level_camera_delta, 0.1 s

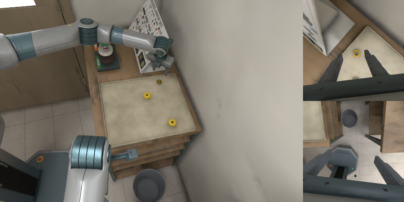R -91 678 121, 0 100 0, 7 0 -100, 128. L 125 909 754, 10 97 24, 90 1 -44, 65. Base. Camera 1020, 7 85 51, 100 -8 0

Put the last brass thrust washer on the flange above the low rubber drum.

R500500500 L508530498500500499500 B500500500
